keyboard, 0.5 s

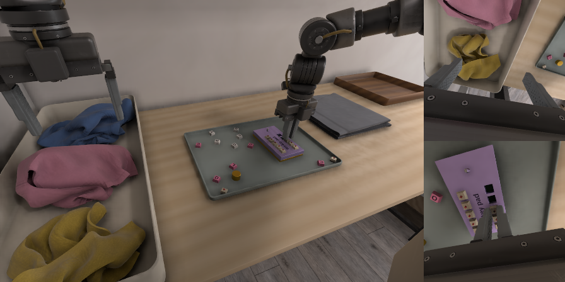R 249 372 544, 0 100 0, 92 0 39, 10. L -214 171 292, 0 100 0, 91 0 41, 110. Camera 423, 1 59 81, 100 -1 0

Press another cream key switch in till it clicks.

R> f11 x2
